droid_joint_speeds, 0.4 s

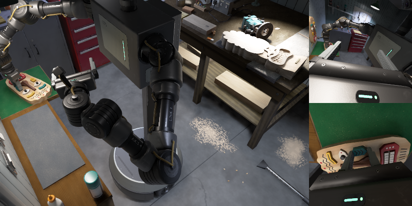R joints 83 48 -125 60 -52 15 -90, 537 -543 55, -1 0 -100, 32 -95 0, 40. L joints 56 47 -21 126 -50 47 -83, 360 131 549, -35 -94 -7, -93 34 12, 110. Torso joints 816. Base. Camera 534 790 1056, -42 -53 -74, -79 61 0

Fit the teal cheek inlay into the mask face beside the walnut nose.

[-0.03, -0.01, 0.00, -0.02, 0.02, 0.00, 0.00, 0.99, 0.00, 0.00, 0.00, 0.00, 0.00, 0.00, 0.00, 0.00, 0.000, 0.000, 0.000, 0.000]
